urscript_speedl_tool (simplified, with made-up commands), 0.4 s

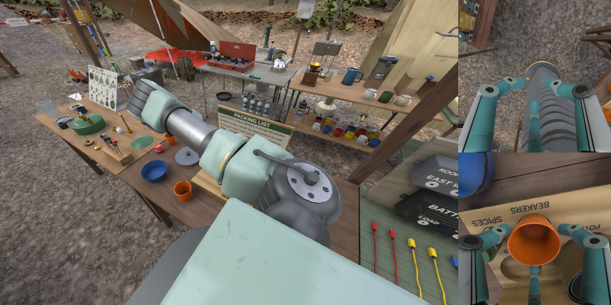R 28 593 387, 0 100 0, -33 0 94, 87, tips 0 -52 147, 44 25 147, -45 25 147. L -451 289 -195, 0 100 0, -48 0 88, 40, tips 0 28 147, 24 -14 147, -24 -14 147. Base. Head -59 45. Camera 672, 0 71 71, 100 0 0

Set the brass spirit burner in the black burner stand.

right: speedl(in_tool([0.001, 0.001, -0.013, 0.00, 0.00, 0.00]), a=5)
right: rq_move(87)
right: set_thumb([0.000, 0.000, 0.000])
right: set_index([0.000, 0.000, 0.000])
right: set_middle([0.000, 0.000, 0.000])
left: speedl(in_tool([0.000, 0.000, 0.000, 0.00, 0.00, 0.00]), a=5)
left: rq_move(183)
left: set_thumb([0.000, 0.000, 0.000])
left: set_index([0.000, 0.000, 0.000])
left: set_middle([0.000, 0.000, 0.000])
set_base([0.000, 0.000, 0.000])
set_head([0.00, 0.00])
